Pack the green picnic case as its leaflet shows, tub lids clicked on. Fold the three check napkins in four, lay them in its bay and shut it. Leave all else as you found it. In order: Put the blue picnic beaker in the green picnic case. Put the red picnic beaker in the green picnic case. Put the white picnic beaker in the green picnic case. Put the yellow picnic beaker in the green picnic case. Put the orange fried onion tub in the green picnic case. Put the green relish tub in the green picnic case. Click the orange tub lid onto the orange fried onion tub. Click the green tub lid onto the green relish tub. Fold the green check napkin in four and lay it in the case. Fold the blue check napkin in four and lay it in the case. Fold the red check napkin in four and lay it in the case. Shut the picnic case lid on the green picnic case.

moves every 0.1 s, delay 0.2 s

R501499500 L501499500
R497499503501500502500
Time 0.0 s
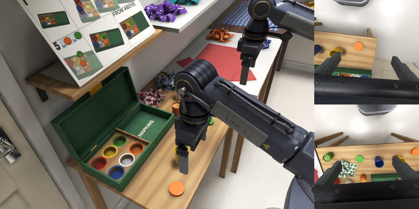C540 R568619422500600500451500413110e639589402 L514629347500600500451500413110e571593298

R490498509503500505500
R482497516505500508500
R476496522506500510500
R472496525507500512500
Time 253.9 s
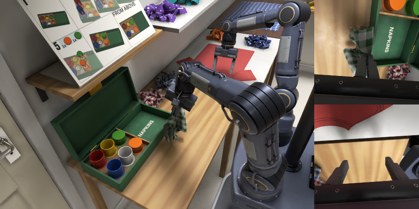C540 R573680522484594470587500451080e626593483 L504666426473595515418469548003e548592347

hold
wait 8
L496500502
L491501505
L485502508500501500500
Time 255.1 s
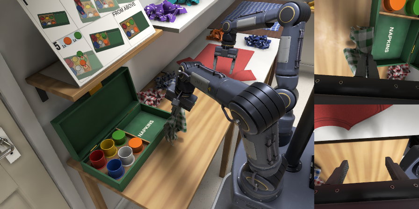C540 R573680522484594470587500451080e626593483 L504666426473595515418469548003e548592347

L482501510
L481501511
L481501512e482506512
L481502511
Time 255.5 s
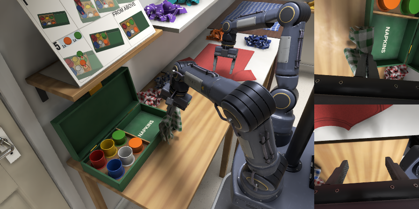C540 R573680522484594470587500451080e626593483 L498667430473595515418469548003e544593351

L481502511
L481503512
L482505511
L482508510500500499500
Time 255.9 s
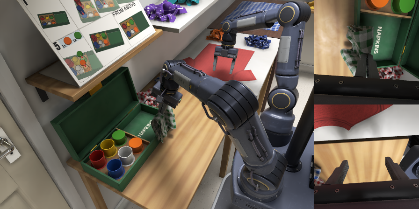C540 R573680522484594470587500451080e626593483 L490668434473595515418470549003e537595356

L483510509
L484512510499500499500
L485512509499500499500
L485513509
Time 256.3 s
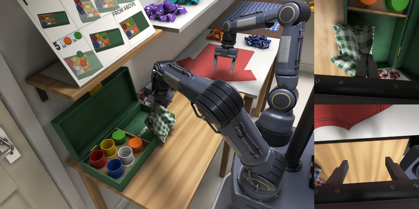C540 R573680522484594470587500451080e626593483 L482671439474596514418471549003e530599361

L485513508500500499500
L485513509499500498500
L485514509
L486514509499501498500
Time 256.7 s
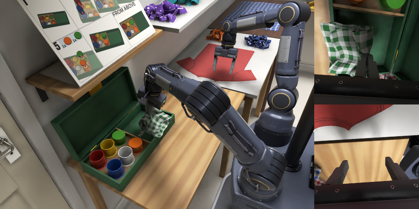C540 R573680522484594470587500451080e626593483 L475676443476596513417473549003e524603367

L486514508499500498500
L486514508499500498500
L486514508499500498500
L485515508498500497500
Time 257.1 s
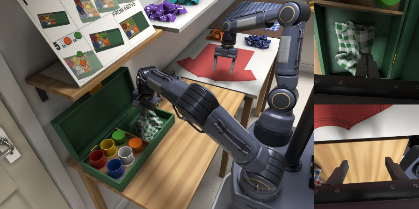C540 R573680522484594470587500451080e626593483 L469683446480597512416477550003e518608373

L486515508498500497500
L488516507499500498500
L490518505
L493518503500500499500
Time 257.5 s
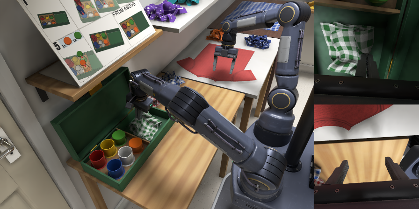C540 R573680522484594470587500451080e626593483 L462689450484598509415481550003e513615379

L496516502
L498512501
L499509500
L500504500
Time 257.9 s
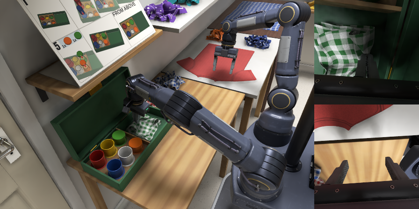C540 R573680522484594470587500451080e627593483 L459696452485599509415483550003e509620383

hold
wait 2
L501500499500500500521
hold
hold
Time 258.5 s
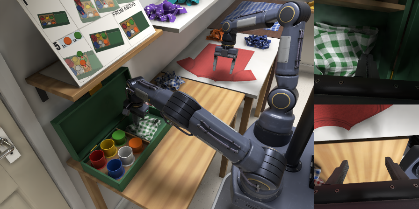C540 R573680522484594470587500451080e626593483 L458699452485598509415483550003e509621383

hold
hold
hold
hold
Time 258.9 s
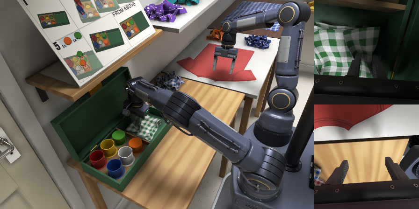C540 R573680522484594470587500451080e626593483 L459699452485599509415483550024e509621383

hold
L500495499
L500489499
L500482500
L501479500
L502479499
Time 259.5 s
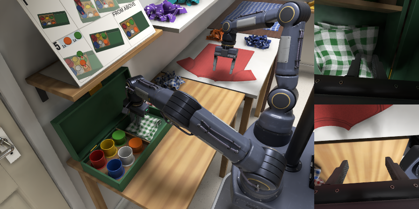C540 R573680522484594470587500451080e626593483 L458696452485599509415483550024e509621383

L504479497500500500513
L509480495499500499500
L513483493498500497524
L516485491498500497500
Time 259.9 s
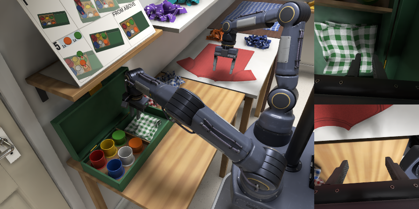C540 R573680522484594470587500451080e626593483 L459688451485599509415483550024e511618382

L516486490498500497521
L515488491498500497500
L513490492498500497504
L510492494
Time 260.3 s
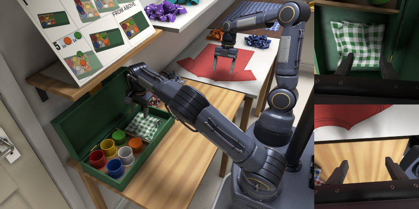C540 R573680522484594470587500451080e626593483 L466682448489599506415488550056e514614380

L507494496499500499500
L504497498
hold
hold
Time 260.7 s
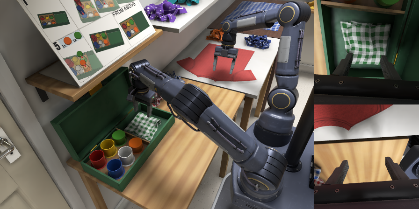C540 R573680522484594470587500451080e626593483 L469679447492600504414491551060e516612378

R492500502501503499497 L505499499501498499500
R482501506502507498500 L511499499502496498500
R472502509504510496500 L516498500503494497500
R466503512505513495487 L519498500503493496500
